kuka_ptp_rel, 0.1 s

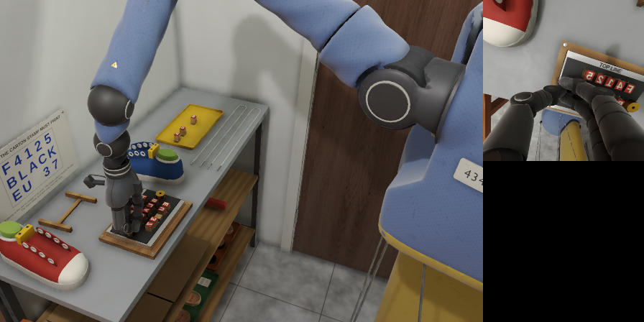R joints -4 119 -37 119 -42 9 -95, 416 -712 882, 0 0 -100, -87 -49 0, 0, tips 0 -6 175, 15 2 175, -15 3 175. Torso joints 688. Base. Camera 856 -39 1670, -64 -47 -60, -61 80 2

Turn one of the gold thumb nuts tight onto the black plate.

PTP_REL {A1 0.91, A2 -0.51, A3 -0.25, A4 -0.47, A5 -0.96, A6 0.68, A7 6.80}
